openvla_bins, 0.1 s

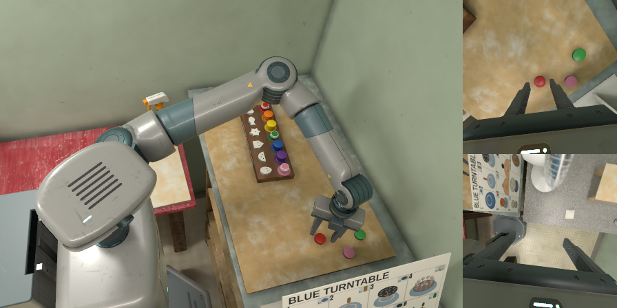R 183 447 369, -7 59 81, 24 79 -56, 128. L 277 241 1054, -6 58 81, 94 31 -15, 52. Base. Camera 1888, 6 -59 -81

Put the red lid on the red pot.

128 128 128 128 128 128 255 128 128 129 128 128 128 105 128 128 128
